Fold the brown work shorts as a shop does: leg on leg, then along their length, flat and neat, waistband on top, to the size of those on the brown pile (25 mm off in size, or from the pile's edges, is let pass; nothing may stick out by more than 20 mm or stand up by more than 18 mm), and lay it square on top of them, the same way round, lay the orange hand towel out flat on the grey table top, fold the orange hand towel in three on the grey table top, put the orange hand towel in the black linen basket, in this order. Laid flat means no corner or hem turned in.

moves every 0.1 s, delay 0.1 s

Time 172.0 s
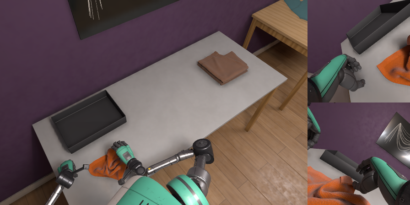C553 R445799387452571552456429555032t515524624i521570625m504570625r487571622l473573609e561772377 L390805362504600507553504415033t515478625i521429626m504429625r488428622l472426609e374758256

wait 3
L501499500
R501500500 L501499501
hold
hold
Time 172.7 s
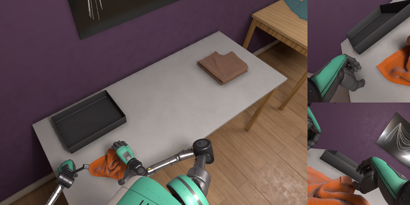C553 R445799387452571552456429555032t515524624i521570625m504570625r487571622l473573609e561772377 L390805362504600507553504415033t515478625i521429626m504429625r488428622l472426609e374758256

R500499500
hold
R500501500
R500504501
R500506501
R500507501
R499508501
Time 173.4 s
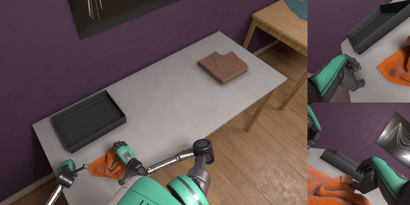C553 R445800388452571552456429555032t515524624i521570625m504570625r487571622l473573609e561772376 L390805362504600507553504415033t515478625i521429626m504429625r488428622l472426609e374758257

R499509502
R498509503
R498509504
R496507505
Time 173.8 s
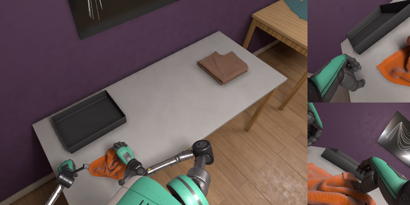C553 R445804389452571552456429555032t515524624i521570625m504570625r487571622l473573609e560774376 L390805362504600507553504415033t515478625i521429626m504429625r488428622l472426609e374758257

R495505507
R494503508
R492502508
R491500506
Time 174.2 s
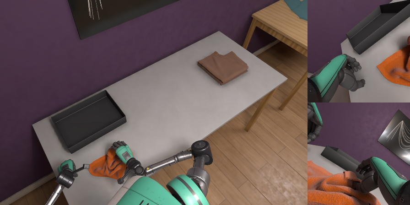C553 R443807391452571552456429555032t515524624i521570625m504570625r487571622l473573609e559775376 L390805362504600507553504415033t515478625i521429626m504429625r488428622l472426609e374758257

R492499503
R493498499e493499503
R494498497
R494497496
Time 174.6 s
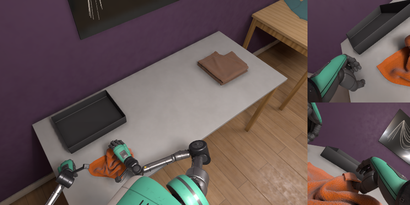C553 R439806392451571552456429555032t515524624i521570625m504570625r487571622l473573609e555775377 L390805362504600507553504415033t515478625i521429626m504429625r488428622l472426609e374758257

R494497496
R495497497
hold
hold
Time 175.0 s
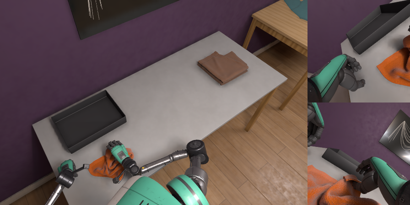C553 R437806391452571552456429555032t515524624i521570625m504570625r487571622l473573609e553776377 L390805362504600507553504415033t515478625i521429626m504429625r488428622l472426609e374758257

hold
R500500499t500505500i500495500m500495500r500494500l500495500
R500501499
R501502498t500505500i500495500m500495500r500494500l500495500
Rt500504500i500495500m500494500r501494500l500495500
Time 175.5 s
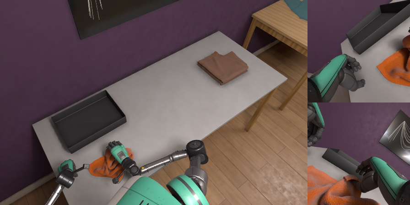C553 R437806391452571552456429555023t515528624i521566625m504566626r487566622l473568609e553776377 L390805362504600507553504415033t515478625i521429626m504429625r487428622l472426609e374758257

R501501499t500504500i500495500m500495500r500494500l500495500
R501501499t500504500i500495500m500494500r500494500l500495500
R501502498t500504500i500495500m500494500r500494500l500495500
R501502498t500504500i500495500m500494500r500494500l500495500
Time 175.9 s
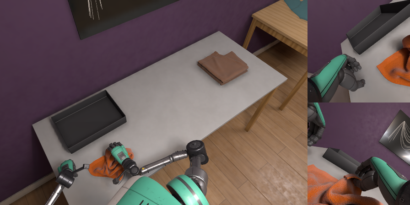C553 R437807390452571552456429555011t515533624i521559625m504558626r487558622l472562609e553776377 L390805362504600507553504415033t515478625i521429626m504429625r488428622l472426609e374758257

Rt500505500i500495500m500494500r500494500l500495500
R501501499t500505500i500495500m500494500r500494500l500495500
Rt500505500i500494500m500494500r500494500l500495500
Rt500505499i500494499m500493499r500495499l500495500
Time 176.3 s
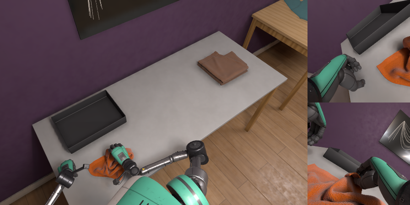C553 R438807390452571552456429555002t515536625i521555626m504553626r487551622l472556609e553777377 L390805362504600507553504415033t515478625i521429626m504429625r488428622l472426609e374758257

Rt500507500i500493499l500495500
Rt501512496i499493497m500495497l501495500
Rt503529488i498484494m501490495
Rt505543476i497476488m502486492
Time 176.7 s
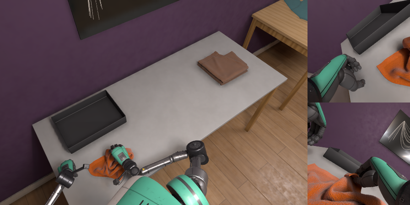C553 R438807390452571552456429555000t516537626i521552626m503549626r487547621l472550609e553777377 L390805362504600507553504415033t515478625i521429626m504429625r488428622l472426609e374758257

Rt506546472i498473486m502486492
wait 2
Rt505545473m502488493
R500497500 L502500501t500501500i500499500m500499500r500499500l500499500
R501492501i497473486 L506501503
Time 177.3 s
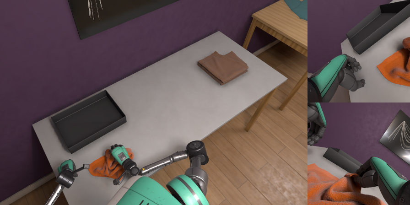C553 R438807390452571552456429555000t516539625i521552626m504547625r487547621l473549609e553777377 L390805362504600507553504415033t515478625i521429626m504429625r488428622l472426609e374758257

R502487502t505545473 L509502506i500499500m500499500
R503485503 L511503508
R503485505 L512503509
R504486506 L513504510
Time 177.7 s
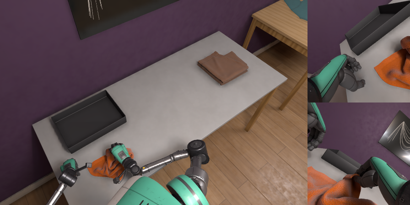C553 R439802391452571552456429555000t516539625i521552626m503546625r487547621l473549609e555774377 L394806365504600507552504415035t515478625i521428626m504428625r487427622l472426609e375760261

R506487508499499499500 L513505510
R507489509499498499500e511486503 L514506510
R508490511498498499500 L515506510
R510492513498498499500 L514507509
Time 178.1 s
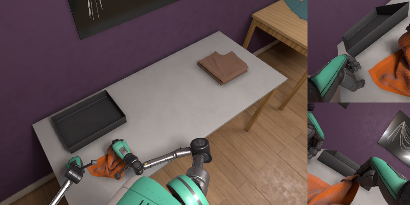C553 R441797394451572550454430555000t516539625i521552626m503546625r487547621l473549609e559769378 L400808369504600507552504415035t515478625i521428626m504428625r487427622l472426609e376762267

R511493515 L512508509e504502513
R512495515498499500500 L512508508
R511496514498499500500 L511506507
R510497512499498499500 L509506505
